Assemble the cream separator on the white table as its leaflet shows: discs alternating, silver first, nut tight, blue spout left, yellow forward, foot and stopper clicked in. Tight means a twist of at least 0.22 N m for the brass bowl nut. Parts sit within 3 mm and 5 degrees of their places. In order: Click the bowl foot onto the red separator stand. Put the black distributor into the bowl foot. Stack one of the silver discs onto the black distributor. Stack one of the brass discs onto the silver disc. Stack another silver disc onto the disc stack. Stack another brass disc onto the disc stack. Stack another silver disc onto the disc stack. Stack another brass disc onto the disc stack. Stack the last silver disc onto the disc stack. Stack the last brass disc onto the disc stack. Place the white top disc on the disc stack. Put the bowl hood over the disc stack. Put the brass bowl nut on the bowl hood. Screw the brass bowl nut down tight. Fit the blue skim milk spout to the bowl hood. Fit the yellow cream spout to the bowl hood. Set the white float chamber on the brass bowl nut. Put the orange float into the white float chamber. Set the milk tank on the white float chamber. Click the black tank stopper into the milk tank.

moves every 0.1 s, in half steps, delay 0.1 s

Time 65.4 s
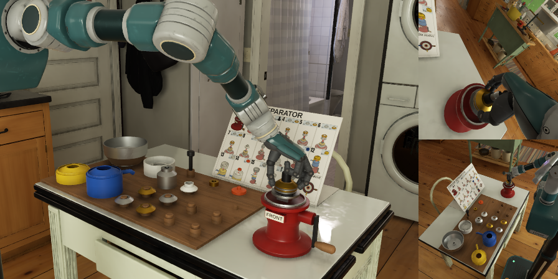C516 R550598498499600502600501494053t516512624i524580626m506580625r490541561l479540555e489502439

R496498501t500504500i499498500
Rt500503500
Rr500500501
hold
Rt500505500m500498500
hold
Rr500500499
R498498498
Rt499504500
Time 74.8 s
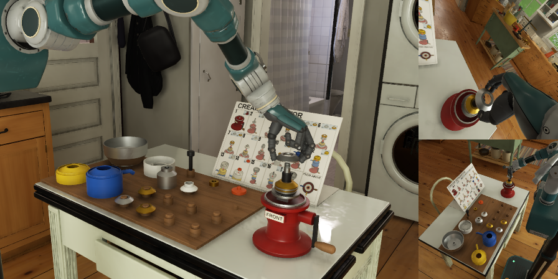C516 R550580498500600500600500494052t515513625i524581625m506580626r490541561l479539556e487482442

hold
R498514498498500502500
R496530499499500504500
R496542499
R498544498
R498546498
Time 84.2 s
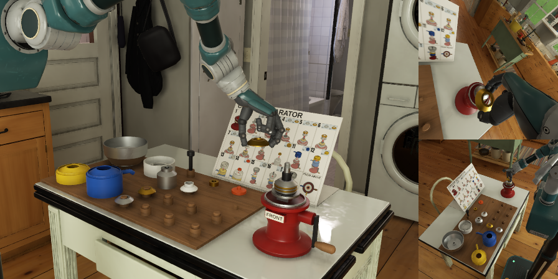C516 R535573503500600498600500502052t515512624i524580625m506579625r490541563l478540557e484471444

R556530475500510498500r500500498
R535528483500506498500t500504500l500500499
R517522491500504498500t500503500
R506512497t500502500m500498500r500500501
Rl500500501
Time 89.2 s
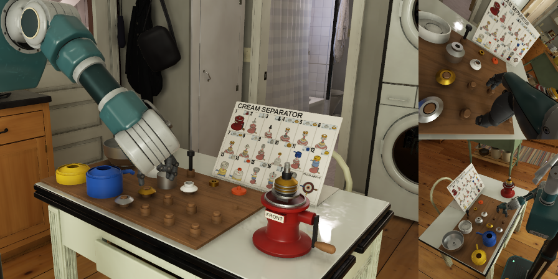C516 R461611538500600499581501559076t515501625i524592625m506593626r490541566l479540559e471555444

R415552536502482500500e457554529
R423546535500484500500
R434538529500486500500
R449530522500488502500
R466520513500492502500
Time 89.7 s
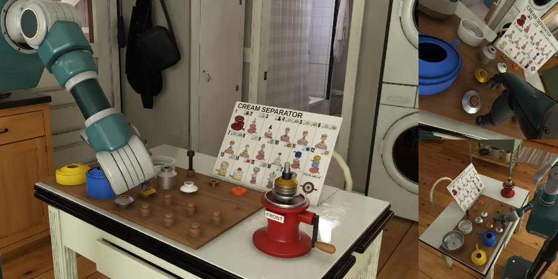C516 R440623547500600500571500571076t515501625i524592625m506593626r490541566l479540559e458570453

R479510508
R489504504502498500500
hold
hold
hold
hold
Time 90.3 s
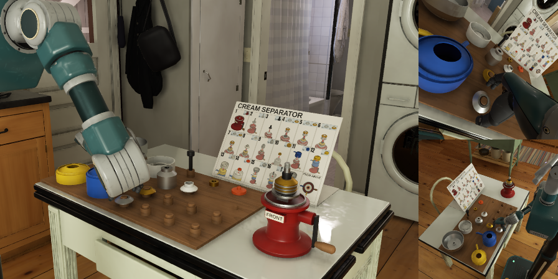C516 R437625549500600500569500573076t515501625i524592625m506593626r490541566l479540559e456573454

R498512498t500504500i499494500m500495500
R498524498t500509500i499489500m500489500
R498526498t500510500i500489500m500488500
R498518500t500509500i500495500m500495500
R498510500t500502500i500497500m500497500
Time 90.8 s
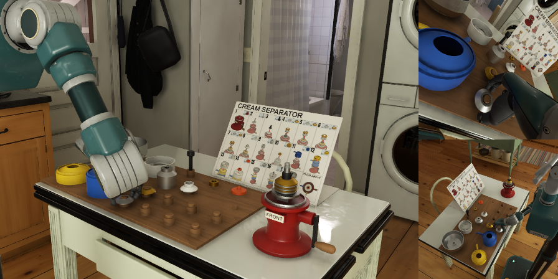C516 R437630549500600500569500573057t515510625i524582625m506582626r490541566l479540559e455573454

Rt500502500
hold
Rt500503500i500498500m500497499r500500498l500500498
Ri500497500m500497499r500500497
Rt500503500l500500497
Rr500500497
Rt500504500r500501498
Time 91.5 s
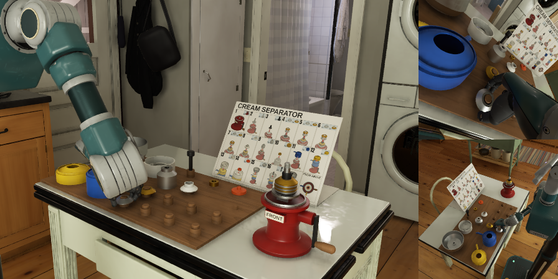C516 R437630549500600501569500573053t515512625i524580625m506580625r490541563l479540557e454573454

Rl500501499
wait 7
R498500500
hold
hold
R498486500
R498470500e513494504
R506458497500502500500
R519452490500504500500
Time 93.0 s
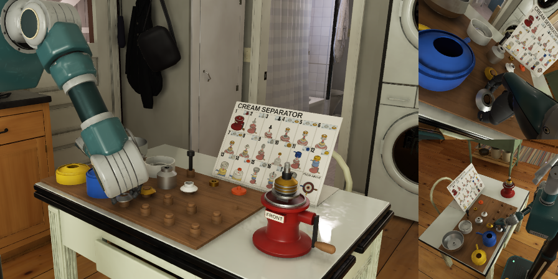C516 R437627549500600501569500573053t515512625i524580626m506580625r490541561l478541555e456573454

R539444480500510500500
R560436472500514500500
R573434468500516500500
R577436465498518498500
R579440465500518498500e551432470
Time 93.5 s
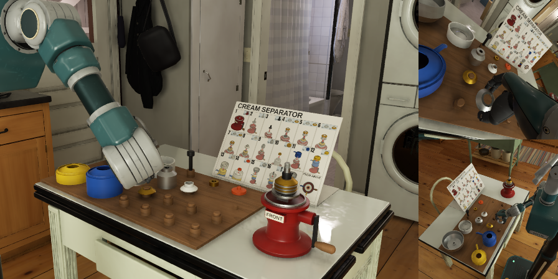C516 R450612543499600501576500565053t515512625i524580626m506580625r490541561l478541555e464564449

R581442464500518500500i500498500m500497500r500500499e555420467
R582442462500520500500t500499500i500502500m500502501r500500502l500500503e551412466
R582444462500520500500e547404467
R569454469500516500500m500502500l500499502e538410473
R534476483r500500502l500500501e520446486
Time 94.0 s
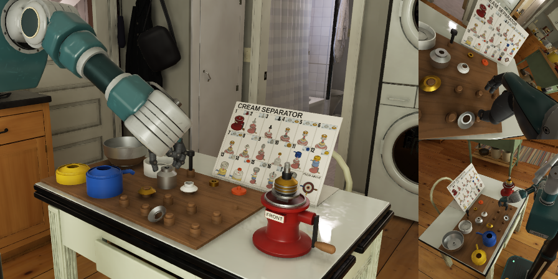C516 R473597532499600501586500551050t515514625i524579625m506579626r490541562l478540557e478543440

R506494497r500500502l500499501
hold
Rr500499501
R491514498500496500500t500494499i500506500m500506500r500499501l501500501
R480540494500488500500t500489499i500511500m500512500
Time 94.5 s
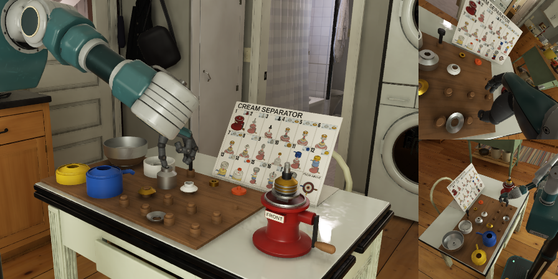C516 R478594530499600500588501548051t515514625i524580625m506580625r490541565l478539559e480536438

R470566489500480500500t500488500i500512500m500512500
R465584486500474498500i500507500
R463590485500472498500
R463586485500474500500
R467572488500478500500
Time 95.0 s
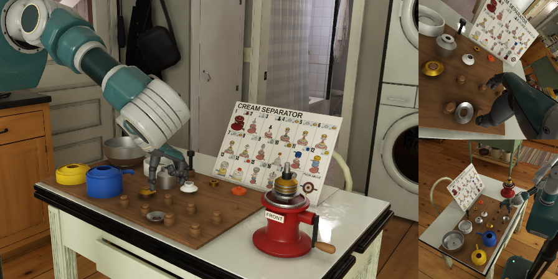C516 R472610528500600500579500562076t515501625i524592626m506592625r490540566l479539560e475540435

R474558491502482500500
R480540494500486500500
R487524496500492500500
R494512499
hold
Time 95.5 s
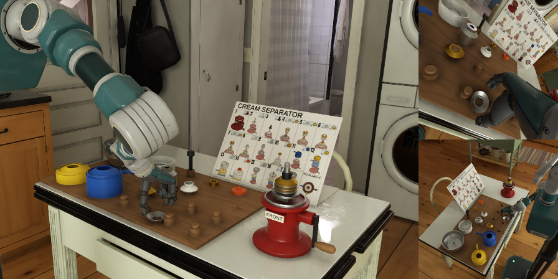C516 R464626525500600500566500575077t515501625i524592626m506593625r490540566l479539560e471545433

hold
hold
hold
R498512502t500502500i500498500m500497500
R496526503t500507500i500492500m500491500e495512505
R496528503t500510500i500489500m500488500
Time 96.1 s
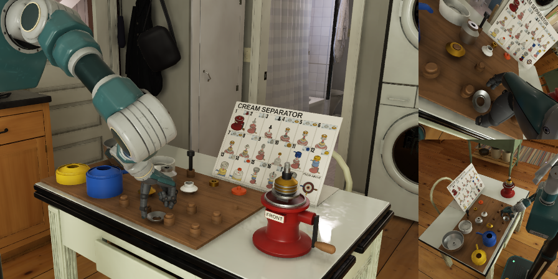C516 R464629525500600500566500575075t515501625i524591626m506591625r490540566l479539560e470546433

R498520500t500510500i500490500m500495500
R498510500t500503500i500496500m500495500
Rt500502500i500498500
R498500500t500503500
hold
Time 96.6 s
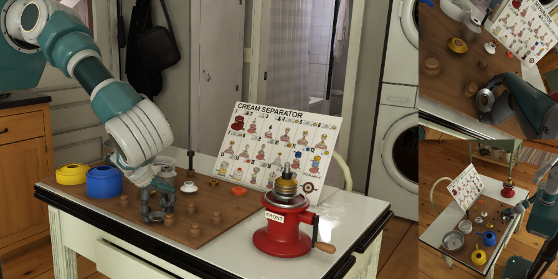C516 R464632526500600500566500575055t515510625i524581626m506581625r490540566l479539560e469548434

Rt500502500i500498500m500498500
Rr500500498l500500498
Rt500503500i500497500m500497500r500500497
Rl500500497
Rt500504499r500500497
Rm500497499r500501498l500500498
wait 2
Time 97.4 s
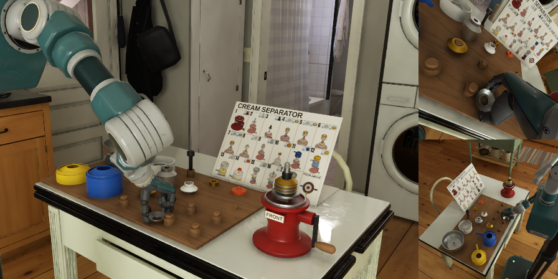C516 R464633526500600500566500575052t515512624i524579626m506579625r490540562l479540556e469548434

Rt500503500m500498500
Rt500502500m500499500
Rr500500501l501500501
Rt500502500r500500502
R498496500i500499500
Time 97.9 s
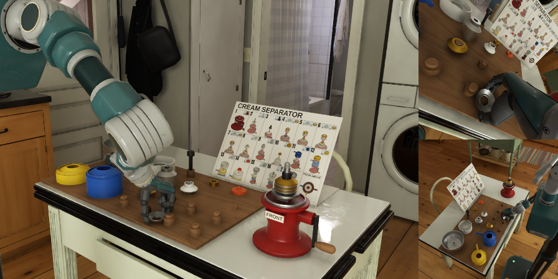C516 R464633526500600500566500575053t515511624i524579626m506579625r490541562l479540556e469548434

R498484500l500500501
R498468500
R498462500t501503500
R498458502
R497448515500496500500
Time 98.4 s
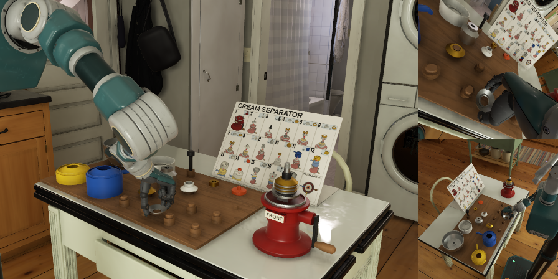C516 R464626525500600500566500575053t515511624i524579626m506579625r491541563l479540557e471545433

R498438533500494500500t500503500
R499442559500488500500
R501452581500484500500
R502466595500482500500
R503480601500480500500e510548573
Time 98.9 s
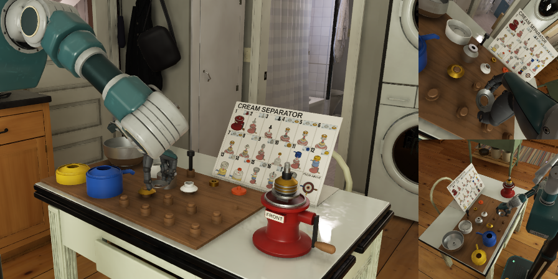C516 R465612540500600500559500581053t515511624i524579626m506579625r491541563l479540557e475546439

R501490602500480500500e509546580
R501496602502480500500e505542582
R501502602502480502500
R501504602502482502500
R500508596502482500500
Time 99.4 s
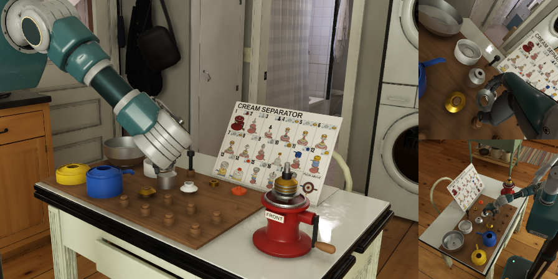C516 R465610568500600500542500591053t515511624i524579626m506579625r491541563l479540557e476559462

R500510586502484500500
R501508569502486500500
R499506551502490500500
R500504533502494500500t499502500
R497502519502496500500
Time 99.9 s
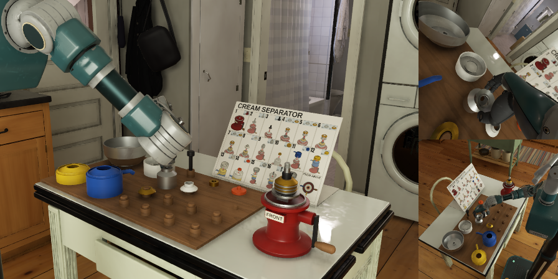C516 R466613588500600501530499596053t515511624i524579626m506579625r491541563l479540557e475564481

R498502509
Rt500503500
Rt500504500i500498499m500497499l500500499
Rr499500499
hold
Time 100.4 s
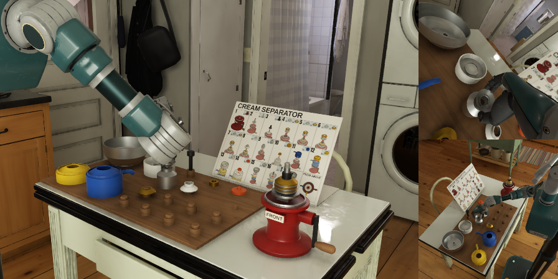C516 R466613590500600501528499596053t515511624i524579626m506579625r491541563l479540557e475564483

Rt501504500
hold
Rt501505500i499498500
Rr500500499
R498504498498500498500t500505500l500500499
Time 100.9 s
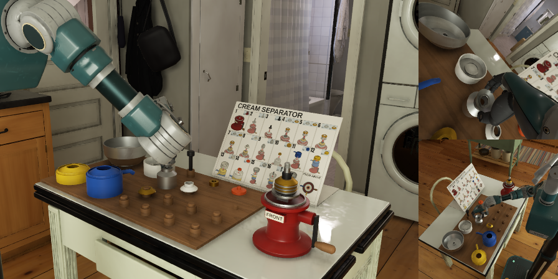C516 R466613590500600501528499596052t515511624i524578625m506578625r490541562l478540556e475564483

R496510499
R496512501498500498500
R498510498497500496500
R498504498t499504500
hold
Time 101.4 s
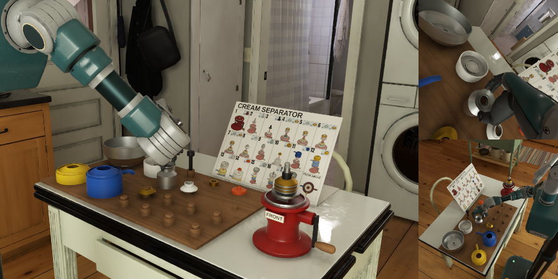C516 R466616590502600499528500596052t515511624i523578625m506578625r490541561l478540556e474565484

Rl501500500
Rt500505500
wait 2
Rt500503500i500499500m500499500
R498498500500498500500t500499500i500499500m500499500
Ri500501500m500501500
R498494500500502500500t500498500i500502500m500502500
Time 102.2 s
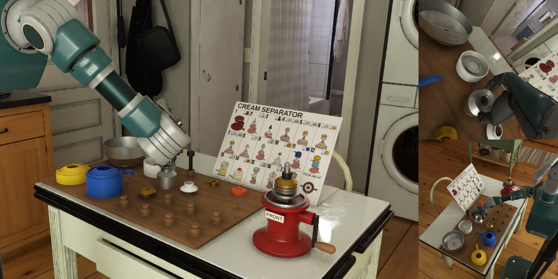C516 R466616590502600499528500596053t514510625i523578625m506579625r490541561l479540556e474565484

R496476499t500498500i500503500m500503500
R496458499502500502500t500497500i500503500m500503500
R502460500503500507500t500492500i500510500m500510500r500500502l500500502
R506474497503498516500t501488500i500515500m500515500
R509488496507498525500i500514500m500514500r500499503
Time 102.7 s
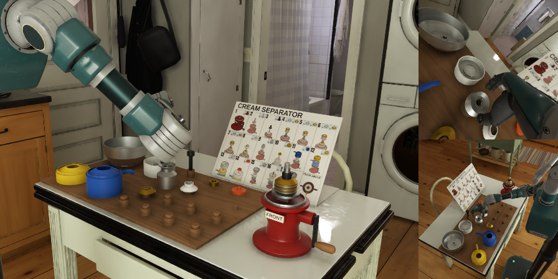C516 R466608590498600501528500596067t514504625i523586625m506586625r490541562l479540556e476563484

R513494495510498531500r500500502l500500502e518480476
R513498495511498535500r500500502e518480476
R513496495511500537500r500500502
R513498493511500537500
R513498495511498535500l501500501
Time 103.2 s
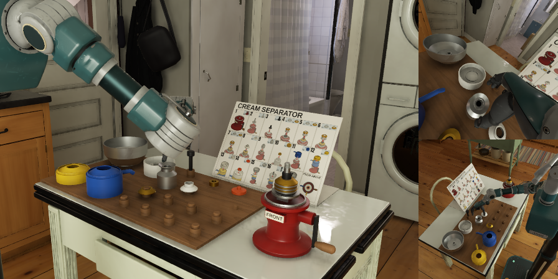C516 R469607589471595507526501596086t515496624i523597625m506597625r490540565l478540559e480559478

R513498495511498535500
R513500495511500537500
R513502493511500537500
R511504496511500537500
R511506496511500537500
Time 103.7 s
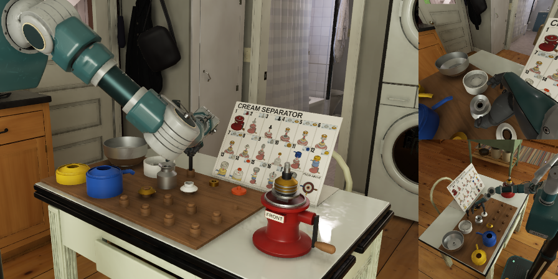C516 R472607588438577516525500597086t515496624i523597625m506597625r490540566l479539560e480559476

R511508496511500535500
R511510494511500535500
R511512494509500535500
R511512494509500535500
R509512496511500535500
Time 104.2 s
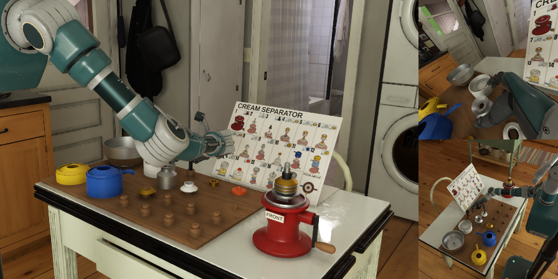C516 R475609587416550521525500597086t515496625i523597625m506597625r490540566l479539560e474565481

R507510495510500531500
R506506497507500525500
R504504497503500518500
R500504498502500510500
R500500498501500504500
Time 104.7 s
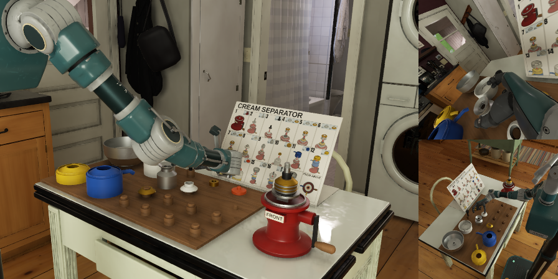C516 R477611586407527524525500597086t515496625i523597625m506597625r490540566l479539560e470568491

hold
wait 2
Rm500499500
Rt500498500i498503500m499488499
Rt500495499i495506499m499460483
Rt500493499i493507499m499452464
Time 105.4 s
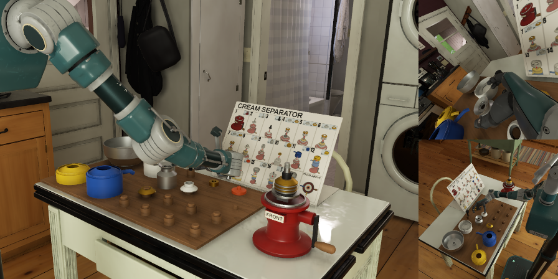C516 R478611586406526524525500597085t515495624i522599625m506590624r490540566l479539560e470568492

Rt500494499i494505499m501462453
Ri498503499m501484467
Ri498501500
Rm500499495
hold
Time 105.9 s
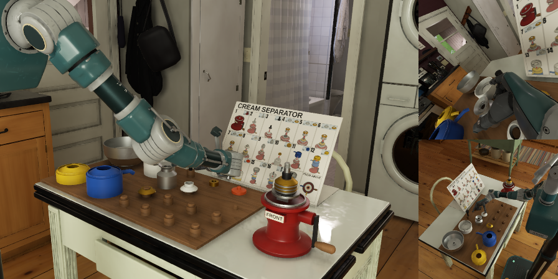C516 R478611586406526524525500597071t515488623i516605624m506544576r490540566l479539560e470568492

R488506502t500505501i500494501
R475518507t500510501i500488502
R463526509t500515501i500484501
R461524509t500513500i500493500
R465518509t500505500i500495500
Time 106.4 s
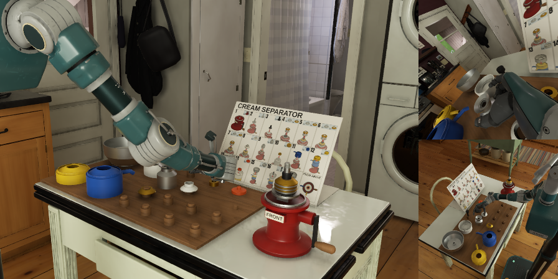C516 R472615587406526524525500597052t515500624i515591625m506543574r490540566l479539560e467570493

R471512508t500502500i500497500
R478506504t500501500i500497500
hold
hold
hold
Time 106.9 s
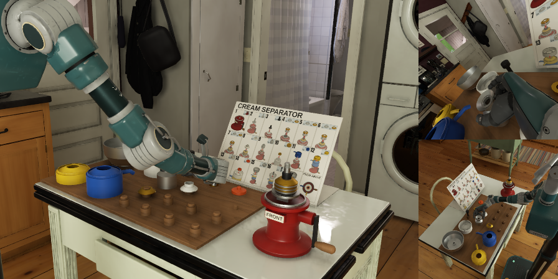C516 R467618589406526524525500597045t515505624i515588625m506543574r490540566l479539560e464572493

hold
hold
hold
R498496498
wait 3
Rt500505500i500494500
R498498500
Ri500494500
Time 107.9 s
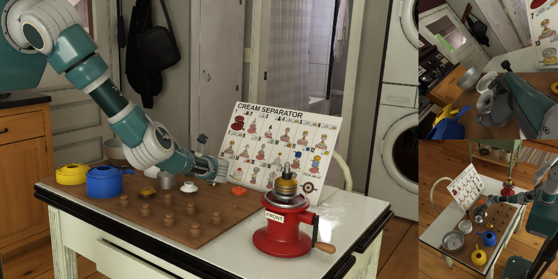C516 R467617589406526524525500597044t515506624i515587625m506543574r490540566l479539560e464572493

Rt500504500i500496500
Rt500504500
Rt500501500
Rt500504500i500495500m500500498r500500498l500500498
Rm501500497r500500497
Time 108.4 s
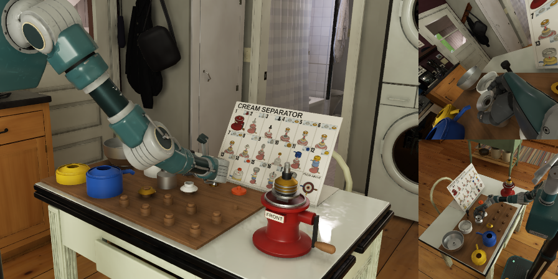C516 R467617589406526524525500597036t515511624i515581625m506543574r490540566l479539560e465572493

Rt500505500i500494500m501500497l500500497
Rm500500497r500500497
Rt500506500m500500497r500500497l500500498
Rm500500497l500501498
Rr500501498
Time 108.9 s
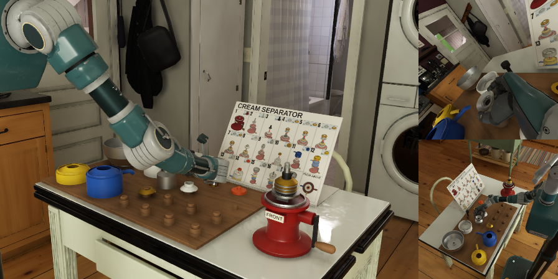C516 R467617589406526524525500597035t515511624i515579625m506543570r490540562l478540556e465572493

hold
hold
R498488498
R498478498
R498474498
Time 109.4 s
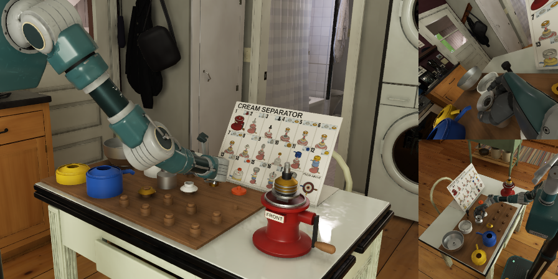C516 R467616589406526524525500597035t515511625i515579625m507543568r490541560l478541555e465572492

R496478499e510494488
hold
R498496500
hold
hold
hold
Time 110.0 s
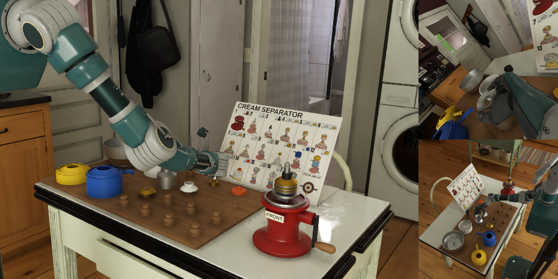C516 R467612589406526524525500597035t515511625i515579625m507543568r490541560l478541555e466571489

R506484491497500494500
R513470483495500487500
R514466479492500479500
R513470481489498474500
R513470481488498470500
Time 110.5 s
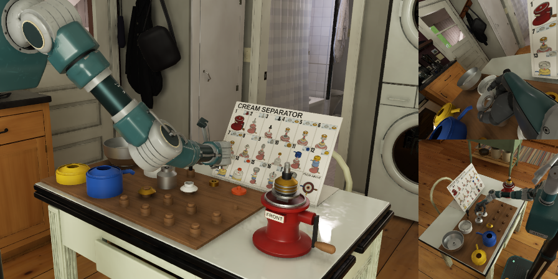C516 R471607585410538522525502597035t515511625i515579625m507543568r490541560l478541555e470569483

R511468482490498469500
R512470479490500469500
R512470477488500468500
R514470477488498468500
R516472477488498470500
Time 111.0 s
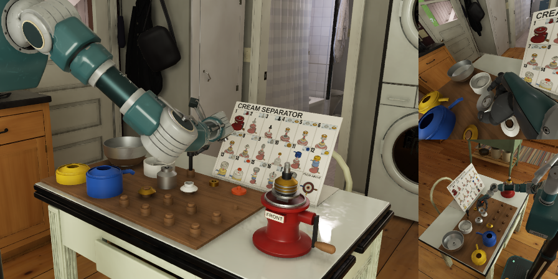C516 R476601580426565516525504597035t515511625i515579625m507543568r490541560l478541555e479559471

R516474477488500470500e532450474
R514474475488500468500e530450474
R516472475488498468500
R515474473488498470500
R515476473488500470500
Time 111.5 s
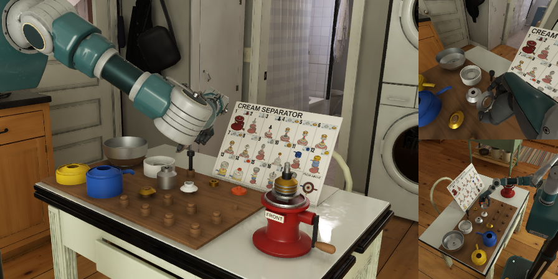C516 R482595573448585508526507596035t515511625i515579625m507543568r490541560l478541555e486547464

R515478473488500468500
R517476472488498468500
R517478470488498468500
R516480468488500470500
R519480470488500470500
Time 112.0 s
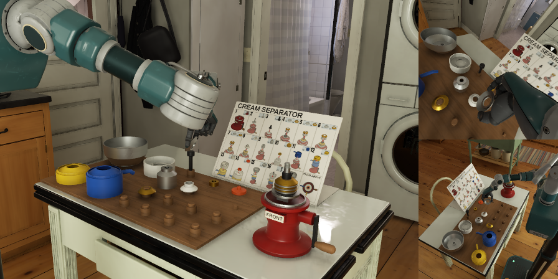C516 R488589564476597498528509595035t515511625i515579625m507543568r490541560l478541555e490537459

R519480470488498468500
R516484468488498468500
R518484468488500468500
R520484468488500468500
R520486468488498468500
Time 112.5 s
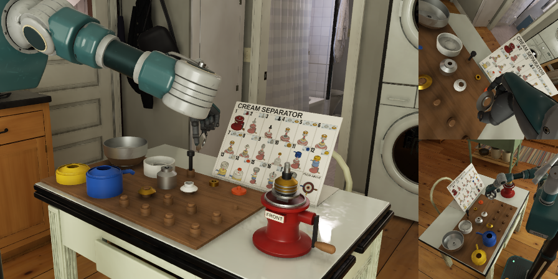C516 R496585555506599487531510594035t515511625i515579625m507543568r490541560l478541555e491531456

R520488466488498470500
R520488466488500470500
R522488465488500468500
R522490465488500468500
R522492465488500468500
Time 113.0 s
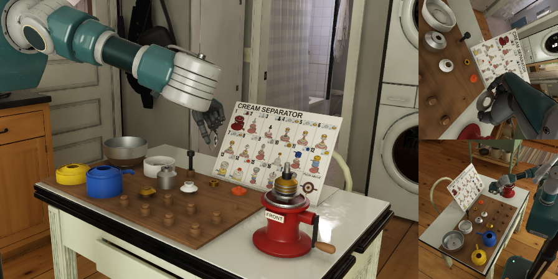C516 R504581546535591477534510594035t515511625i515579625m507543568r490541560l478541555e491527452

R524492465488500468500
R524492465490498467500
R524494465490498467500
R526494465488500468500
R526496465488500468500
